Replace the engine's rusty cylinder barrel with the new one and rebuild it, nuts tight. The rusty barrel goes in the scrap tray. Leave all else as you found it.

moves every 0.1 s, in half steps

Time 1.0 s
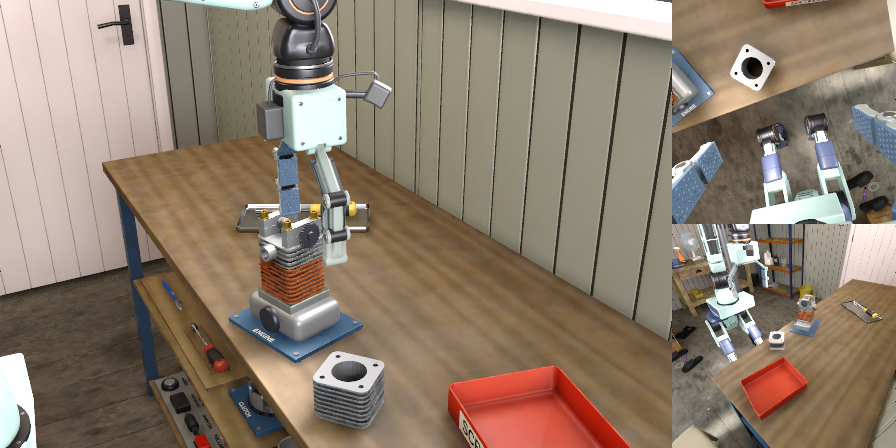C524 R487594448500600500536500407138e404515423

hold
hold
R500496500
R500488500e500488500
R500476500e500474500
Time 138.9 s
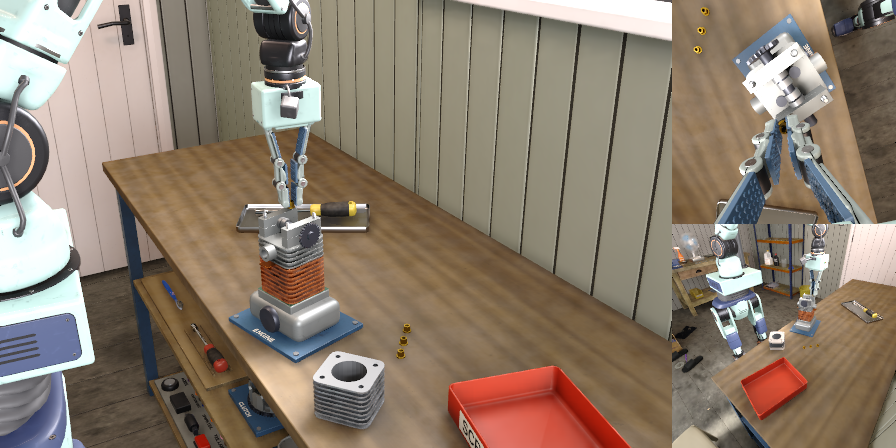C524 R477614534499600500410499456009e446488474

R500500500501398499500e528508480
R500500500500394500500
R500500500500392500500
R500500500500394500500
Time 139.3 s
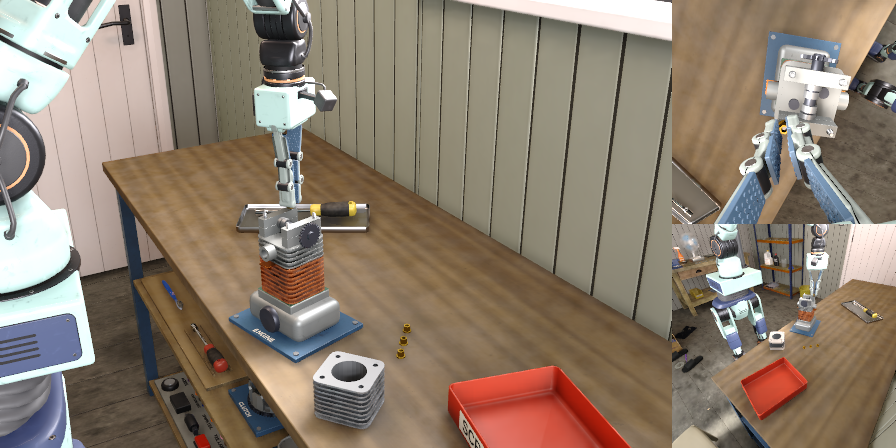C524 R477614534500600500468500405009e451490470

R500500500501394501500
R500500500501394501500e534514477
R500500500500394500500
R500498500500394500500
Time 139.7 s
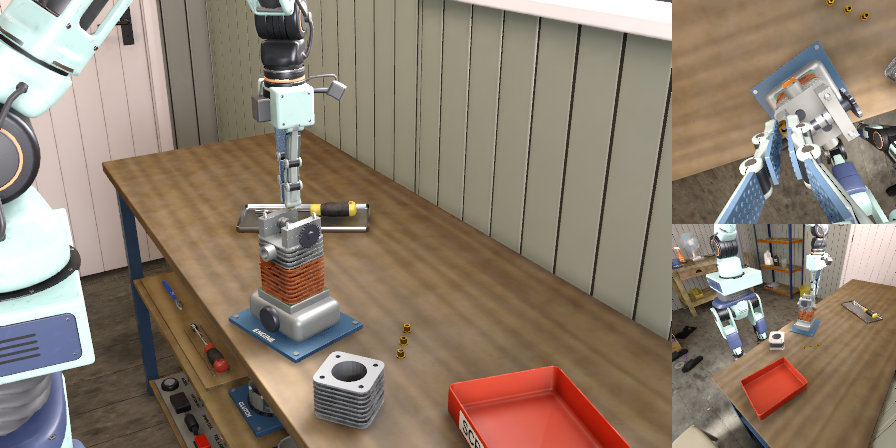C524 R478614534500600499546499411009e458493466

R500498500500394500500
R500498500501392501500e532520475
R500498500501394501500
R500498500500394500500
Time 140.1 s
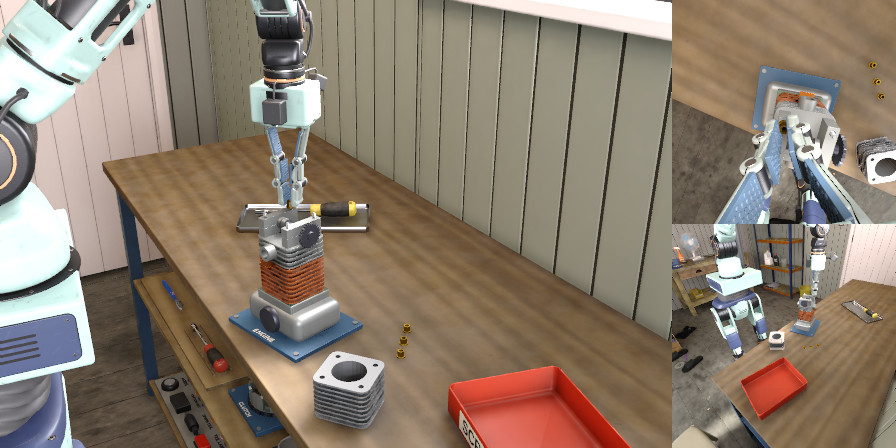C524 R477614534500600499596500471009e464497462

R500498500501394499500e534524477
R501498499503394500500
R501498499501392501500
R501498499500394500500
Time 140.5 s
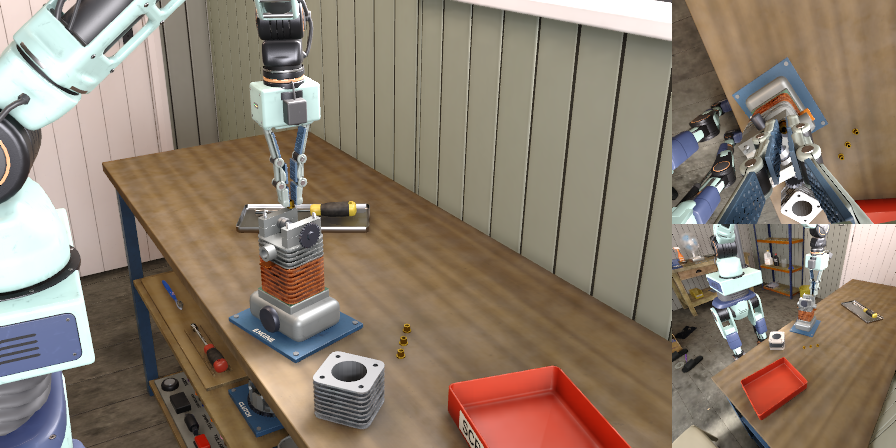C524 R477614534500600500587500549009e471502457

R501498499500394500500
R501498499500394500500e529532481
R501498499501392499500
R501498499501394499500
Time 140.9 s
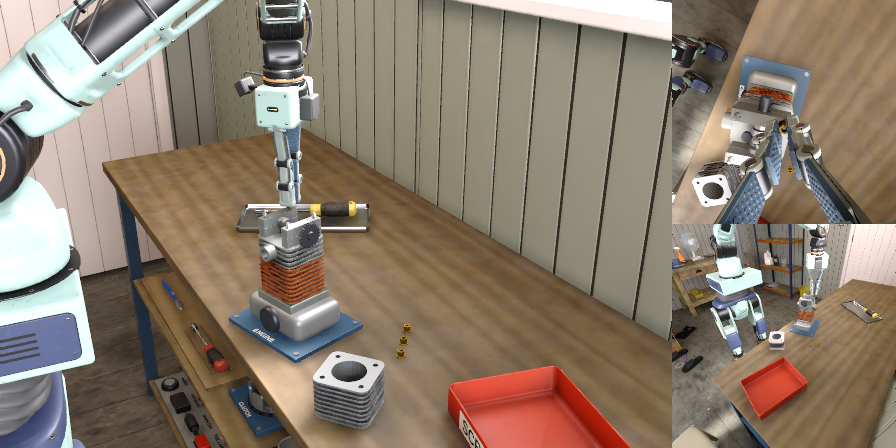C524 R477614534500600500525500597009e477509454

R501498499500392500500e524534484
R501498499500394500500
R501498499503392500500
R500498500503400500510e520530488
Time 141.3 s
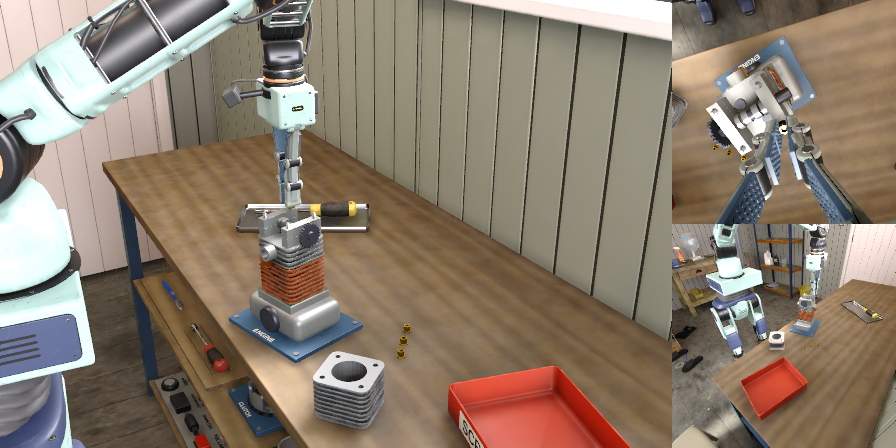C524 R477614534500600500447500585009e482516451

R501498501500438500508
R500498500500480500500
hold
hold
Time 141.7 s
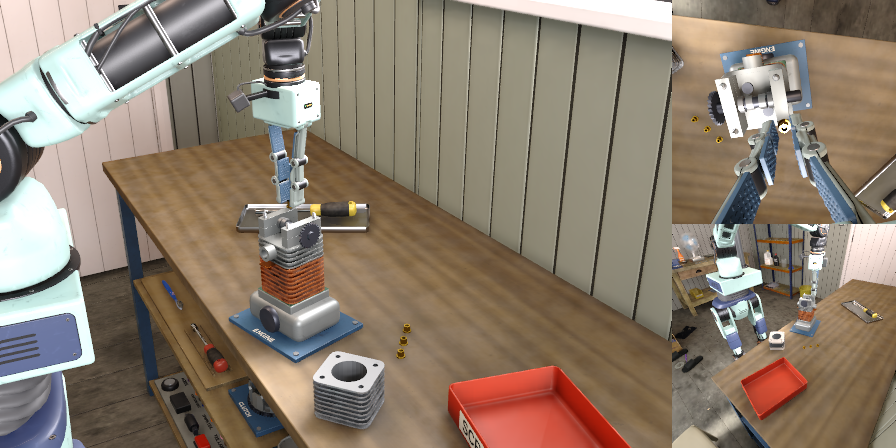C524 R477614534500600500426500567017e483518450

hold
hold
hold
R500500500500544500500
R500500500500590500500e485474507
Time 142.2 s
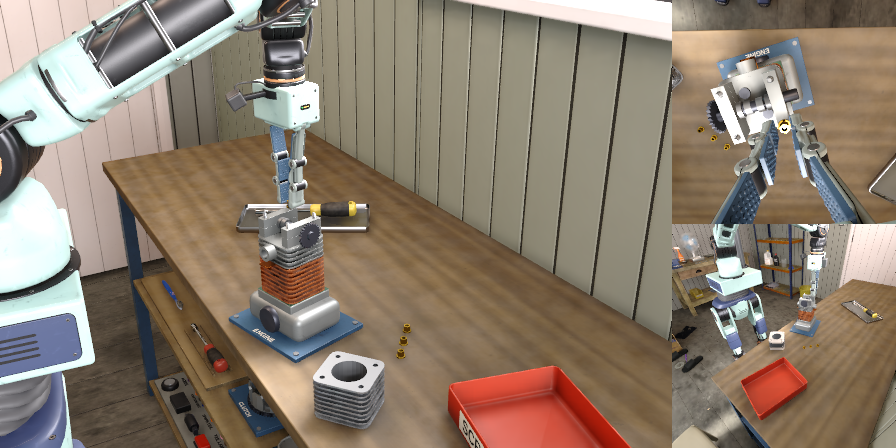C524 R478614534500600500443500582017e482517450

R499500501500606500500
R500500500499606501500
R500500500499606501500e479470513
R500500500500608500500
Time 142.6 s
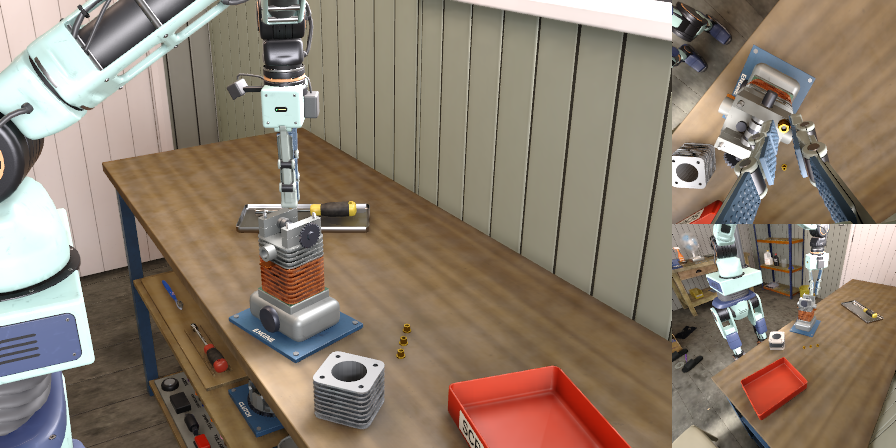C524 R477614534500600500520500598017e478510453

R500500500500608500500
R500498500499608501500e475472515
R500498500499606501500
R500500500500606500500
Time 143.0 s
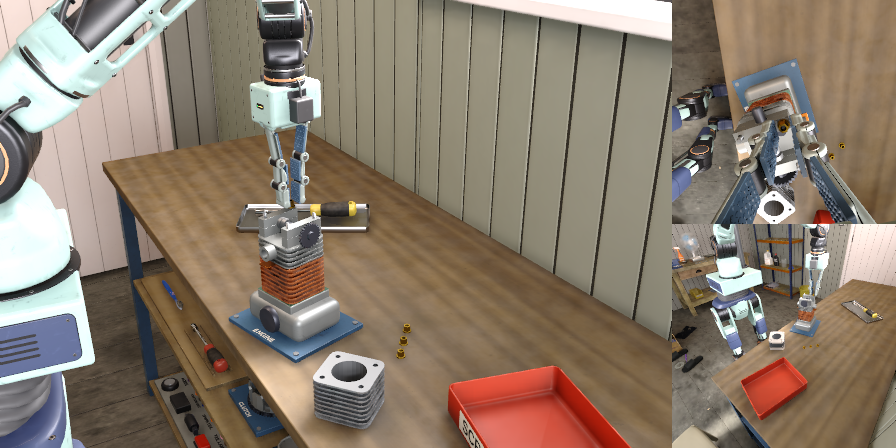C524 R478614534500600500585500553017e472503456

R499500501500606500500e472474517
R500500500499606501500
R501500499499606501500
R500500500500606500500e471478519
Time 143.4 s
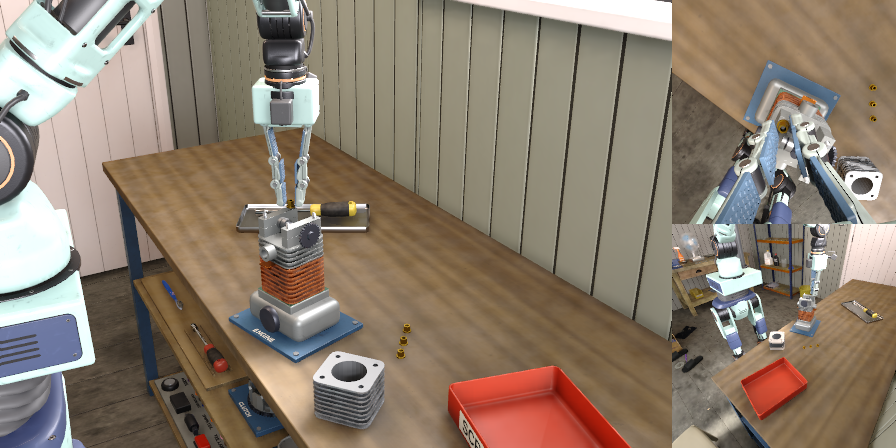C524 R478614534500600500597500476017e466498460

R499500501500608500500
R500500500499608501500
R500500500497608500500e472482520
R500500500499606499500
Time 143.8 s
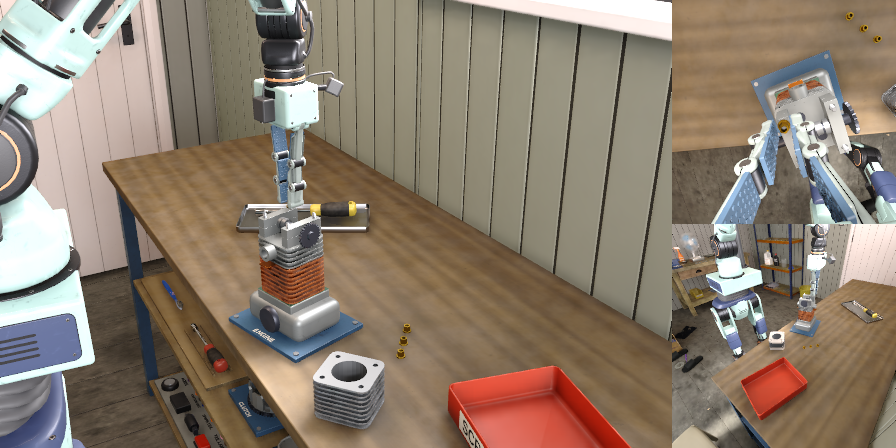C524 R477614534500600499550500413017e459494465

R500500500500606500500
R499500499500608500500
R500500500500606500500e475488517
R500500500500606500500
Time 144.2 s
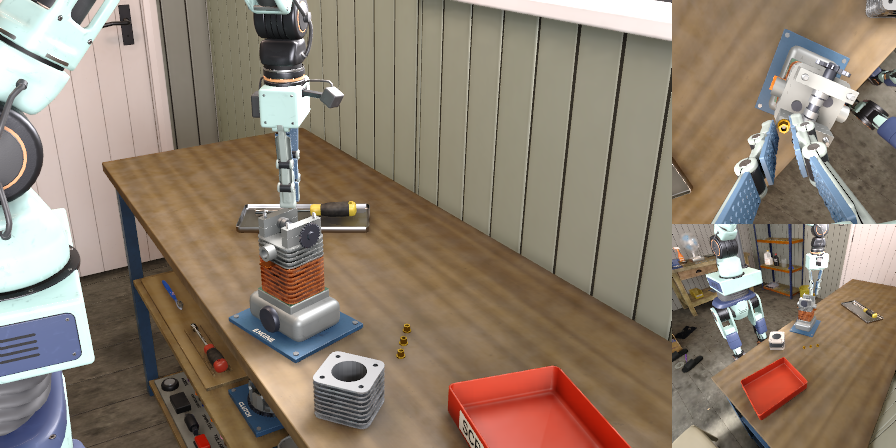C524 R477614534500600500472500404017e453490469

R501500499500606500500
R500500500499606501500
R500500500499606501500
R501500501499600499500e478496514
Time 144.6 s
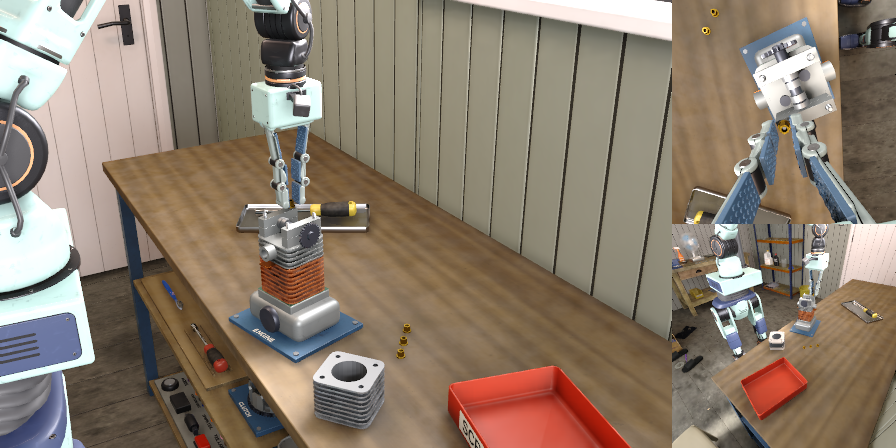C524 R478614534499600500412499453017e447489473

R500500500499562499500
R499500499500522500500
hold
R500500500500500500483
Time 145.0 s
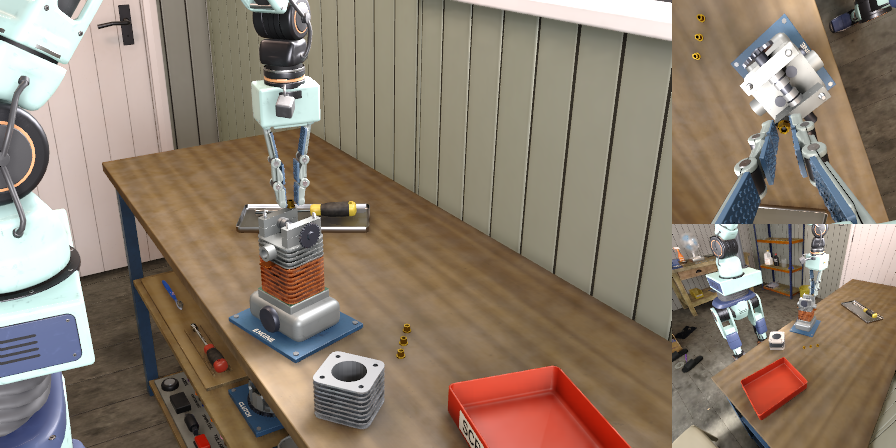C524 R477614534500600500405500470017e445488474

hold
hold
hold
hold
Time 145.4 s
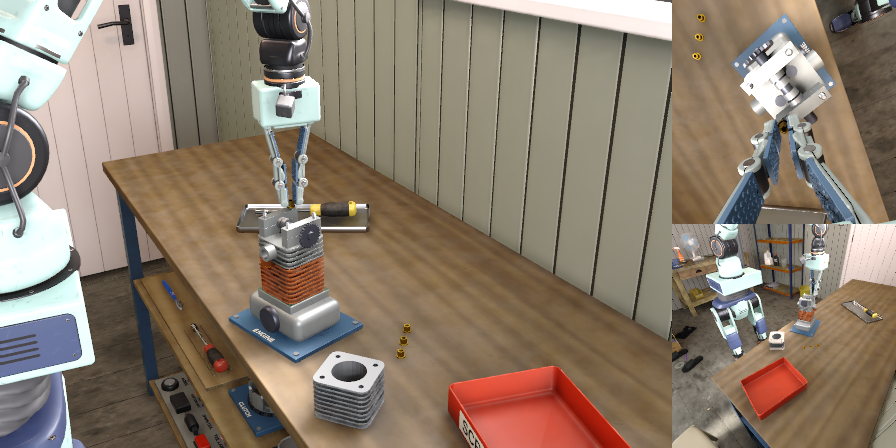C524 R477614534500600500405500470010e445488474

hold
hold
hold
R500500500500492500500
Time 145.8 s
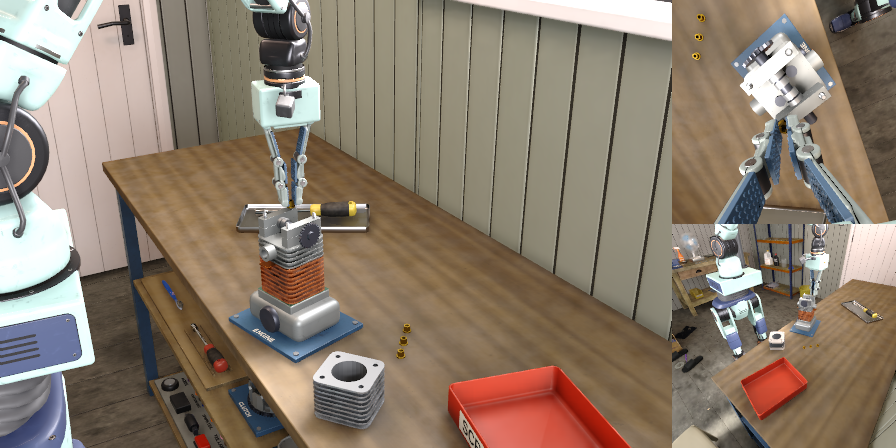C524 R477614534500600500405500469009e445488474

R500500500500456500500
R500500500500418500500
R500500500500400500500
R500500500500396500500
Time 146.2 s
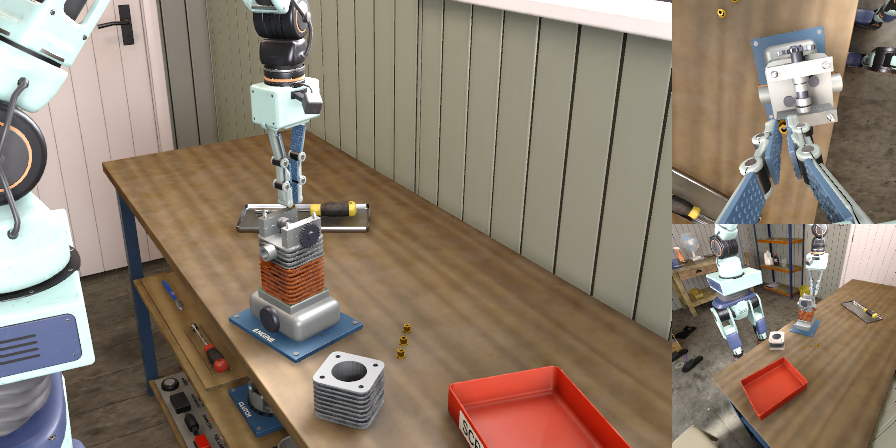C524 R477614534500600500439500421009e449489472

R500500500501396501500
R500500500501396501500e531510477
R500500500501396499500
R500500500501396499500
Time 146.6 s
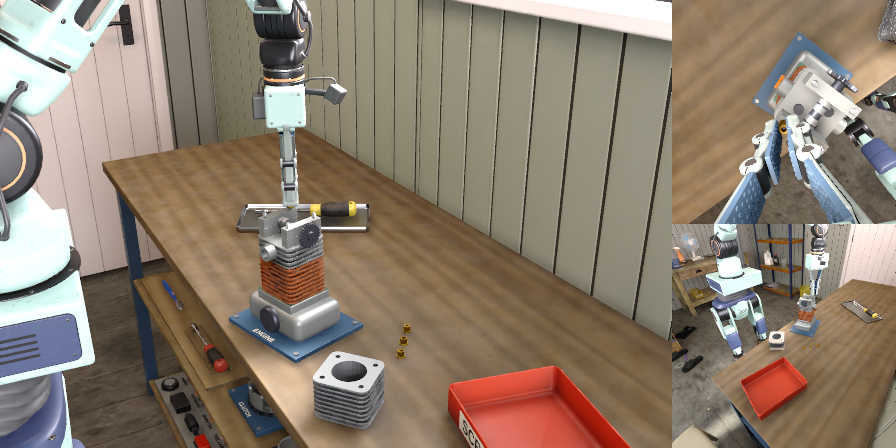C524 R477614534500600500513500401009e454491468

R500500500501396501500e532514478
R500500500501394501500
R500500500500396500500
R500500500500396500500e532520478
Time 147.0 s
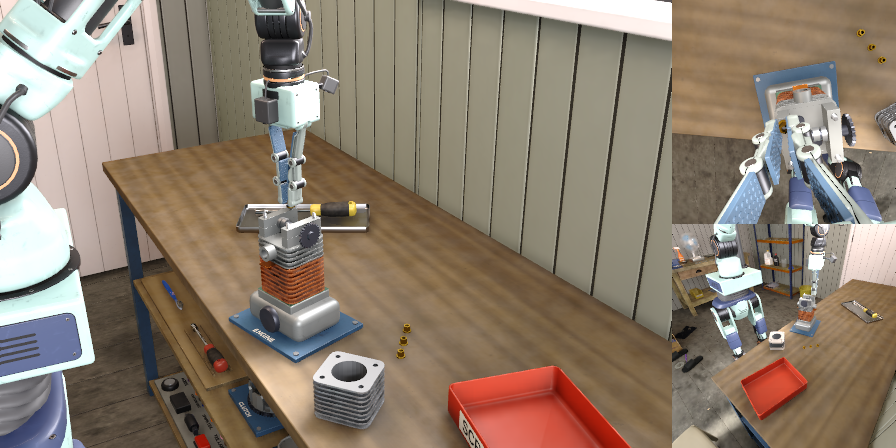C524 R477614534500600499580499440009e460494464

R500500500500396500500
R500500500501396501500
R500498500501396501500
R500498500500396500500e531526477
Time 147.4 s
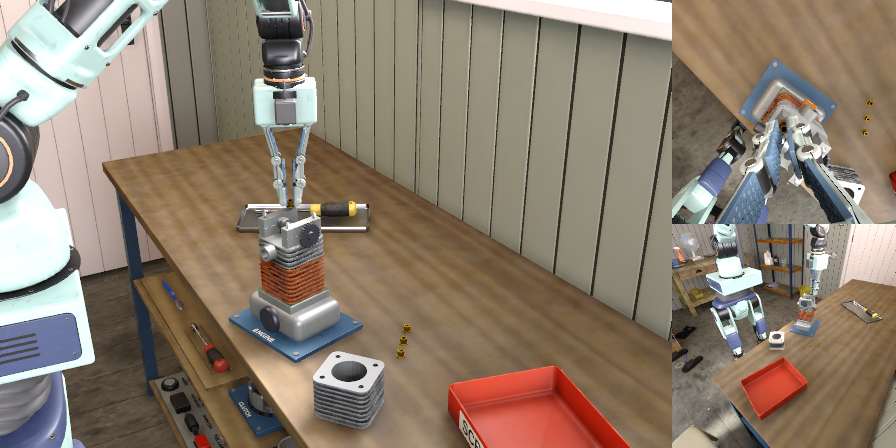C524 R477614534500600499599500513009e467499460

R500498500501396499500
R500498500501396501500
R500498500501396501500
R500498500501396499500e529530481
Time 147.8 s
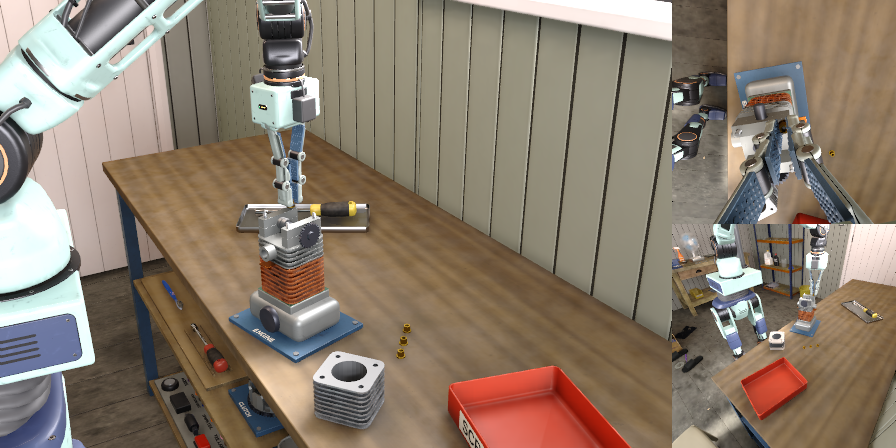C524 R477614534500600500561500580009e473505456

R500498500501396499500
R500498500501396501500
R500498500501396501500
R500498500500402500510
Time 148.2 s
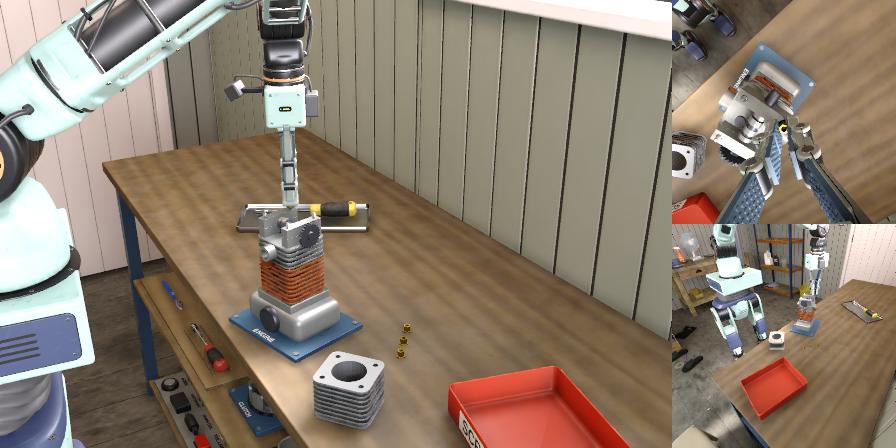C524 R477614534500600500487500599009e479511452

R500498500501440499508e514520491
hold
hold
hold
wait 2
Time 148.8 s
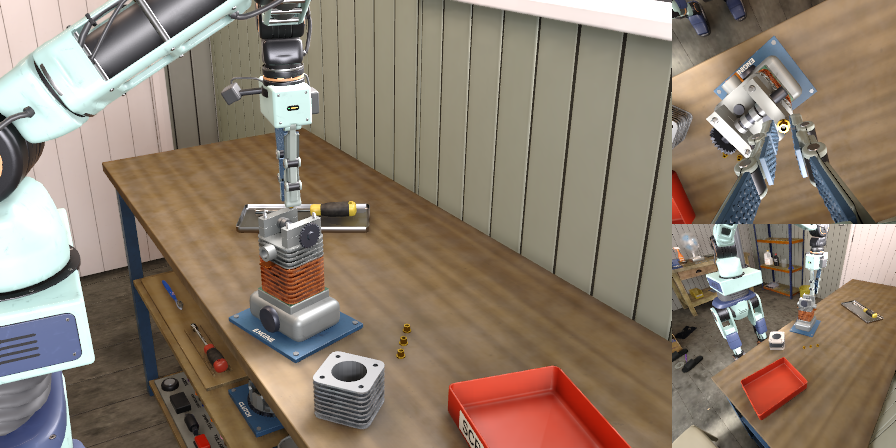C524 R477613534501600500470500595017e481514451

R500500500499546501500
R500500500499592501500
R500500500500610500500e476468513
R500500500500612500500
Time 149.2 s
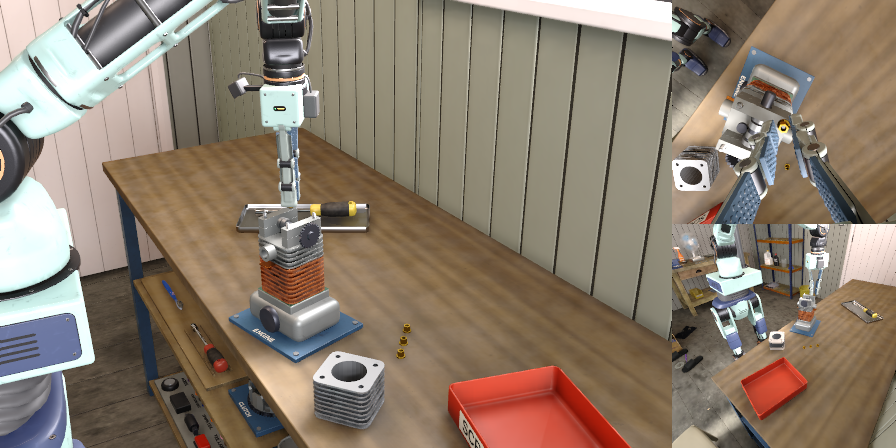C524 R477613534500600500524500597017e477509453

R500500500500612500500
R500500500500610500500e473470516
R500500500499610501500
R500500500499612501500
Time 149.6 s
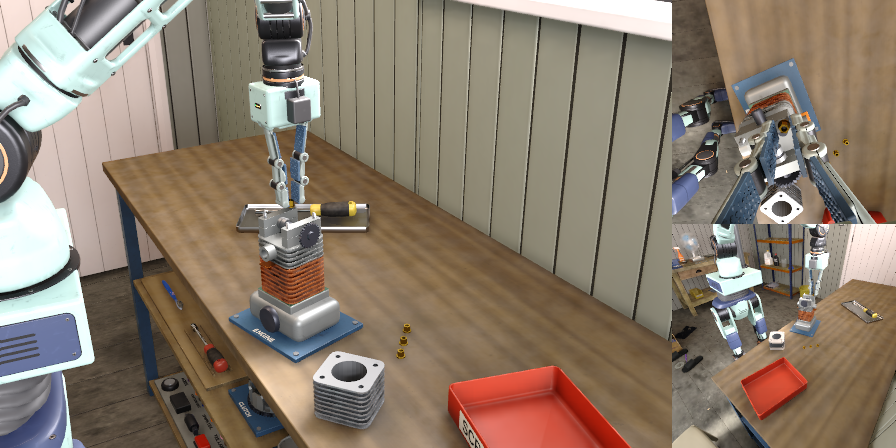C524 R477614534500600500588500547017e471502457

R500498500500610500500
R499498499500612500500e471476516
R500500500500610500500
R501502501499612501500
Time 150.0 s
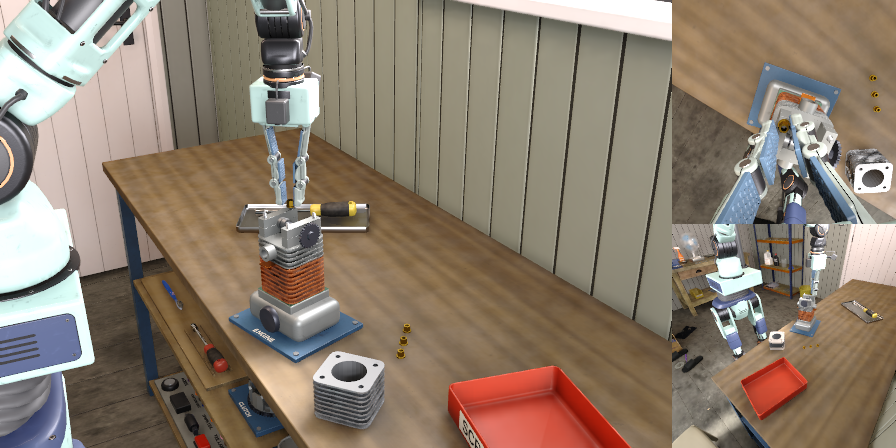C524 R477613534500600500594500466017e464497461

R500500500499610501500
R500500500500612500500e471482519
R499500499500612500500
R500500500499610501500
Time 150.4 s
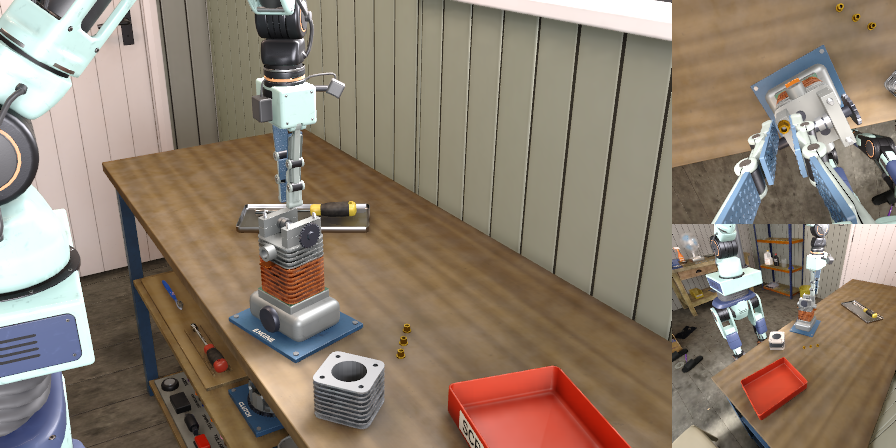C524 R477613534500600500537500407017e457493466

R500500500499610501500
R500500500499610499500e473488519
R499500499499612499500
R500500500500604500500
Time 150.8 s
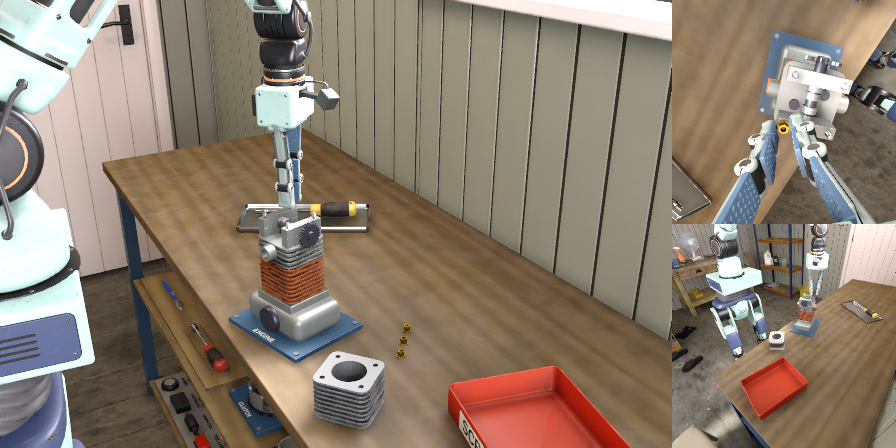C524 R477613534500600500455500410017e451490470

R501500501500564500500
hold
R500500500500502500500
R499500499500500500483
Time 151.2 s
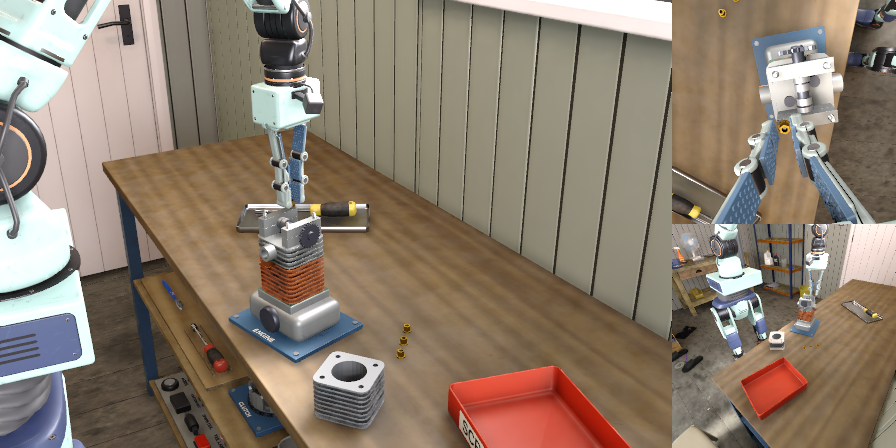C524 R478613534500600500432500427017e449489472

hold
hold
hold
hold
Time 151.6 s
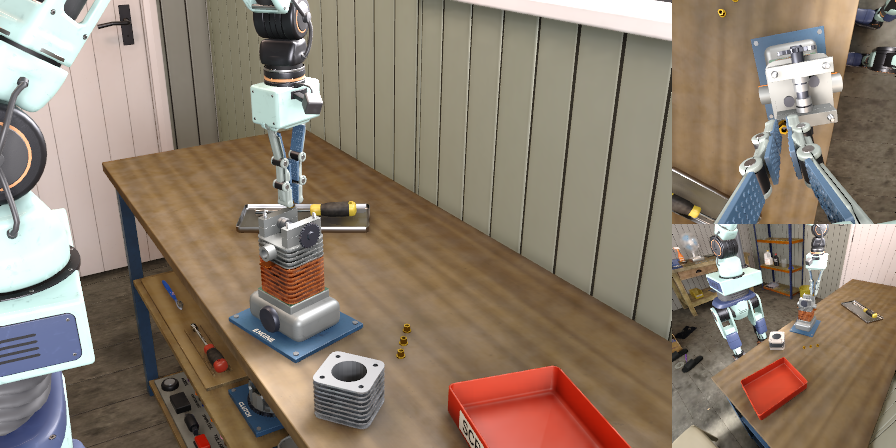C524 R477613534500600500432500427009e449489472

hold
R500498500500492500500
R500498500500454500500
R500498500500416500500
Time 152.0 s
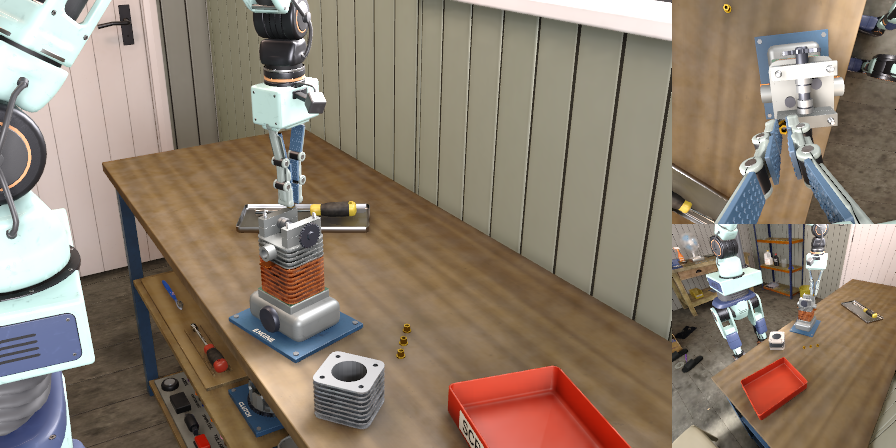C524 R477614534500600500443500418009e450489471

R500498500500398500500e529512478
R500498500500394500500
R500498500501392501500
R500498500501394501500
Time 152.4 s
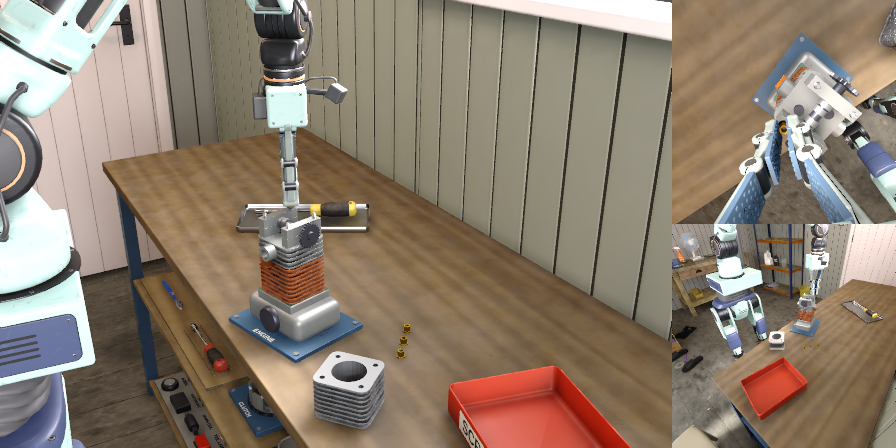C524 R478614534500600500518500402009e456492467

R500498500500394500500
R500498500500394500500e532516478
R500498500501394501500
R500498500501396501500
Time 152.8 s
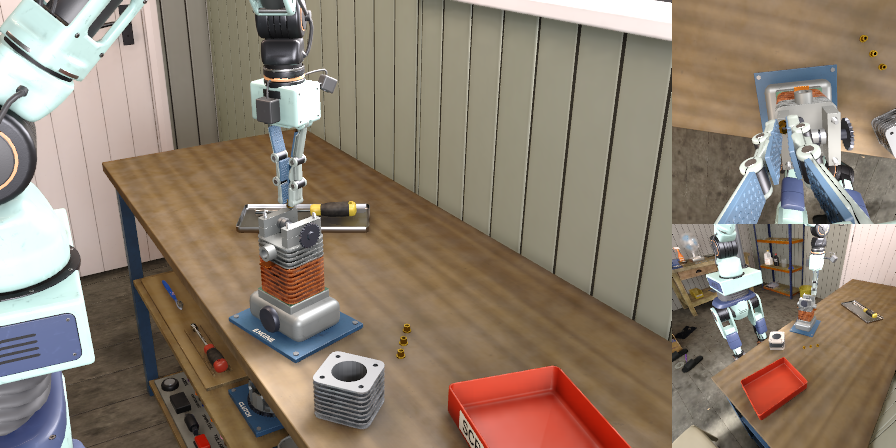C524 R477614534500600499583500445009e462496463

R500498500501394499500
R500498500501394499500e532524475
R500498500501394501500
R501498499501394501500
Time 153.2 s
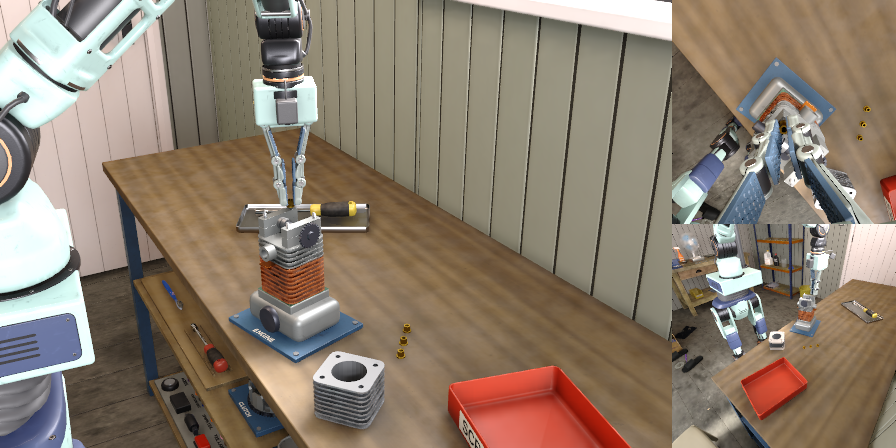C524 R477614534500600500598500521009e469501458

R501498499500394500500
R501498499500394500500
R501498499501394499500e529530478
R501498499501392499500
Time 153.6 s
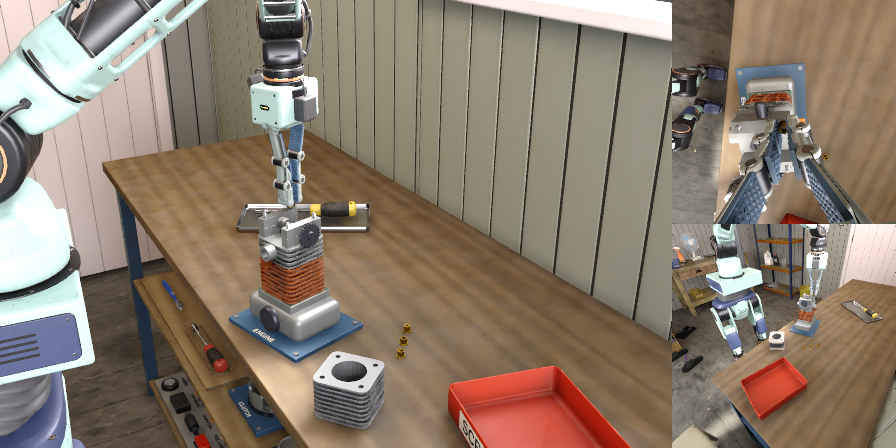C524 R477614534501600500553500585009e475507455

R501498499501394501500
R501496499501394501500
R501496499501394499500e522532486
R500496500501394499500
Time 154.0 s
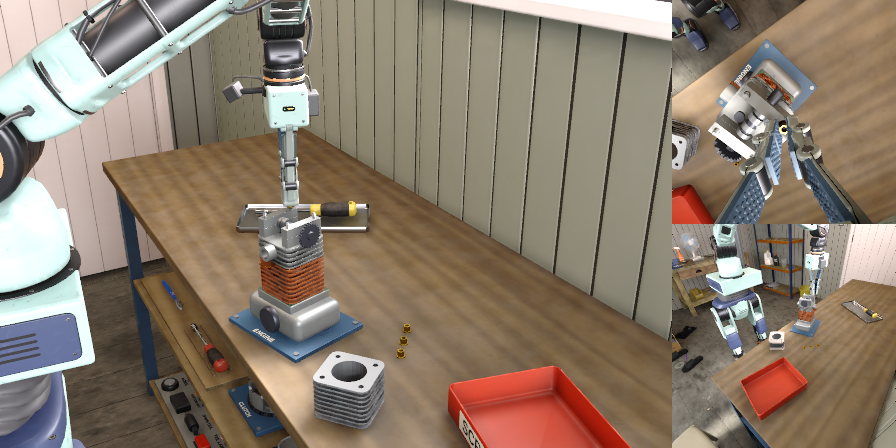C524 R477614534500600500475500597009e480514452

R500496500501394499500
R500496500501400499500e518530490
R500494500501438501500
R500494500
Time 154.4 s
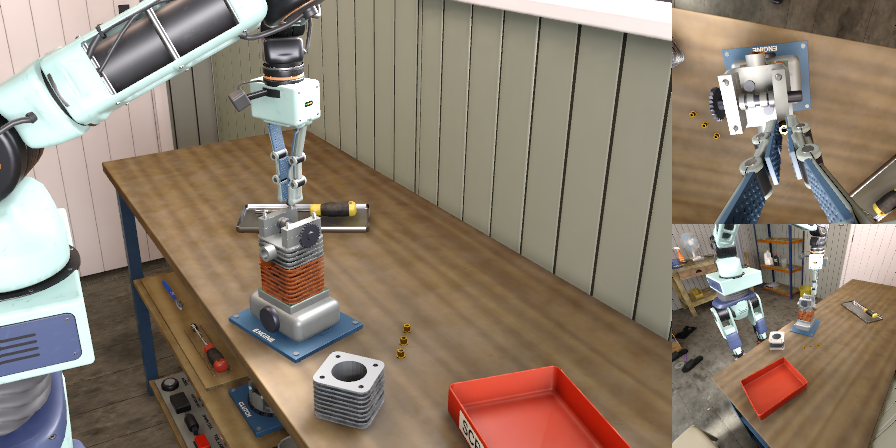C524 R477613534500600500421500561009e484519449

R500496500500498500500
hold
hold
hold
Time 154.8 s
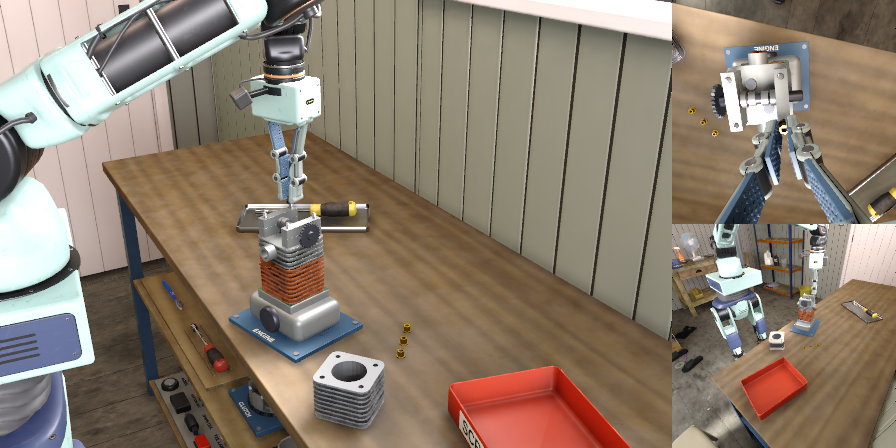C524 R478612534500600501420500560009e484519449

R500496500
R500490500
R504482499500508500500
R510480498500520500500
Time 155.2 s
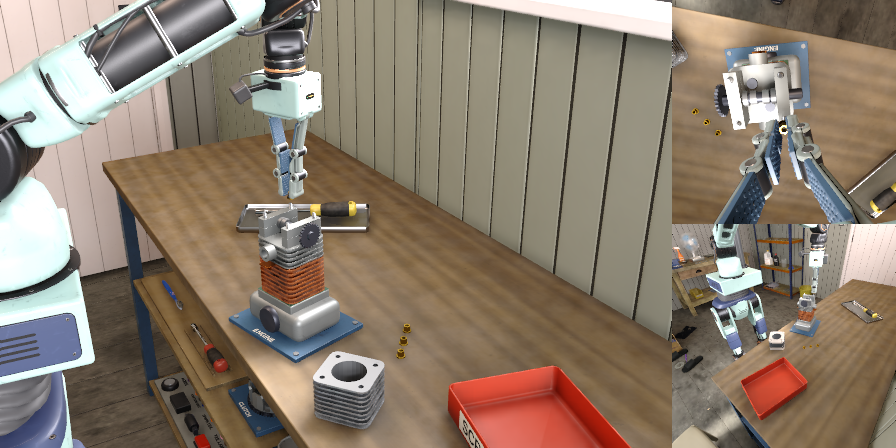C524 R478609534500600501423500564009e483518449

R517482497500536500500
R525486497499554501500
R534492494499570501500
R540498494500578500500e491486497
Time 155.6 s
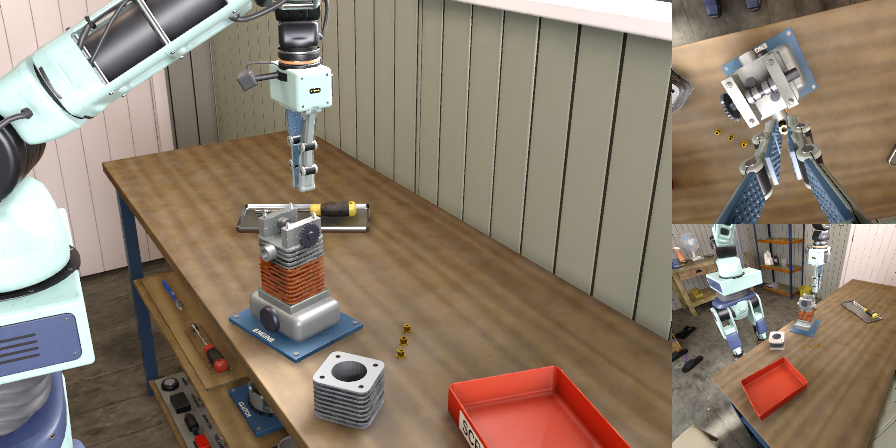C524 R484607533500600500458500591009e481514448

R541500492499584499500e493488499
R540502494499584499500e492488503
R541500495500582500500
R540500494500584500500
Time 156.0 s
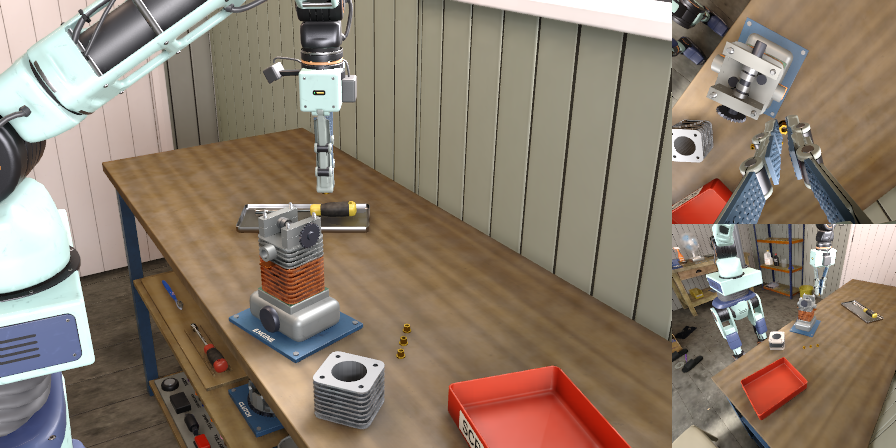C524 R493607531500600500520500598009e480511449

R541500492500586500500
R541504492499584499500e493492507
R541512492499584499500e499500510
R540524494500584500500
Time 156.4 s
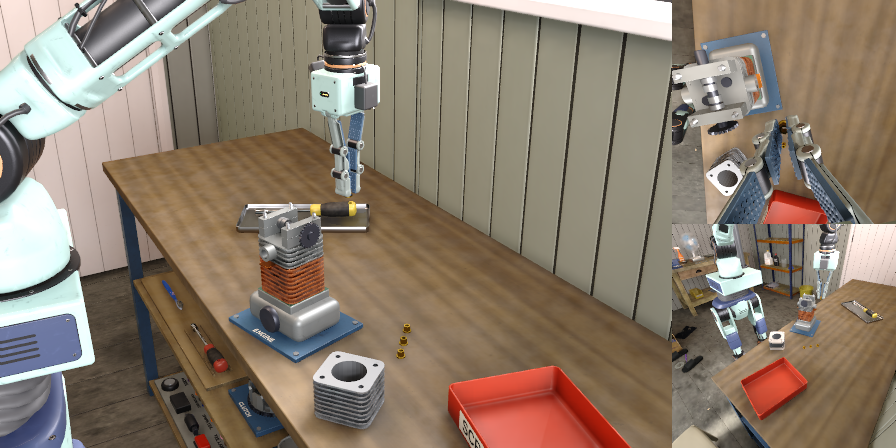C524 R502609530500600500575500567009e478510451

R542540494500584500500
R542556494500584500500
R542570494500586500500
R541578492500586500500e514534522
